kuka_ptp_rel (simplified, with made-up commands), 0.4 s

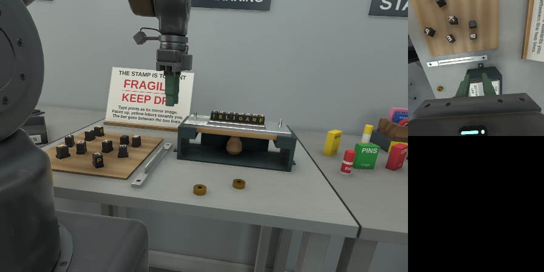R joints 0 37 89 0 54 -86, 541 -69 137, 0 0 -100, 100 -7 0, 27. Torso joints 468. Base. Camera -85 -207 251, 95 8 -31, 10 -99 6

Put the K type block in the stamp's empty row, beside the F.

PTP_REL {A1 -11.81, A2 1.63, A3 7.71, A4 0.12, A5 -9.51, A6 13.47}
